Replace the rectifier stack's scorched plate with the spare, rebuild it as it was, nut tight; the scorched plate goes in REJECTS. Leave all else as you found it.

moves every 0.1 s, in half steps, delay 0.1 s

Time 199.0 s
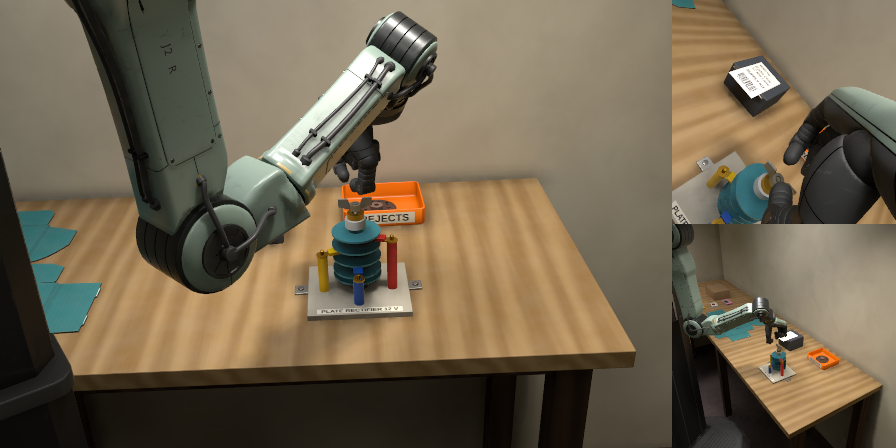C528 R502622508500600500462500593011t522535629i523578631m508553589r487548580e460595426

Rt530516502i498523509m499502521r500499508
Rt551537494i500558507m497532553r498510540
Rt552557478i507578490m497594552r494560563
Rt527565463i510561482m499618516r491612536
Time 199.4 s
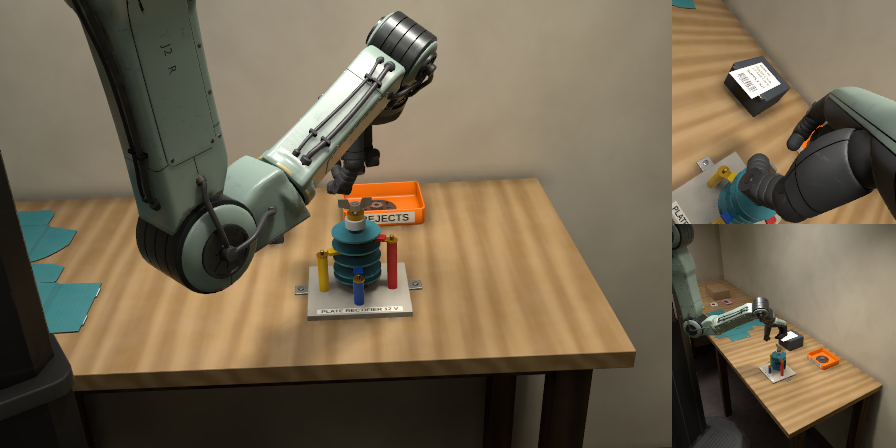C528 R502622508500600500462500592024t573568625i523635639m505586645r485560623e460595426

Rt498555464i510531483m501597478r493612495
Rt486534476i506511490r497567473
Rt492512490i502500500m500512489
Rt496493506i494474520m499476516r500495504
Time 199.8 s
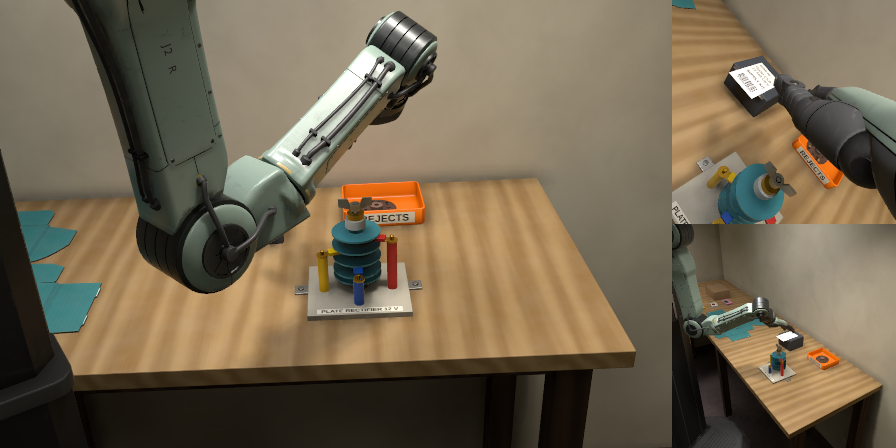C528 R502622508500600500462500592033t573622589i533667621m506682624r478671619e460595426

Rt492473516i489434533m499418524r502447525
Rt479457516i491407524m501382487r506394505
Rt465447502i497419507m503405451r508394459
Rt466459494i500454496m502454444r507434440
